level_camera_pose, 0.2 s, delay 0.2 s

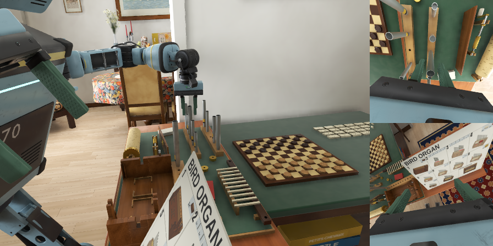R -144 88 227, 50 86 7, -5 11 -99, 110. L 4 300 913, 0 100 0, -100 0 2, 34. Base. Camera 453, -2 36 93, 100 5 0
R464522307550586507495511401110 L501575478500600500400500502034 B500500500

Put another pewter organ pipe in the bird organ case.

R464522307550587507495511401110 L501576478500600500400500502000
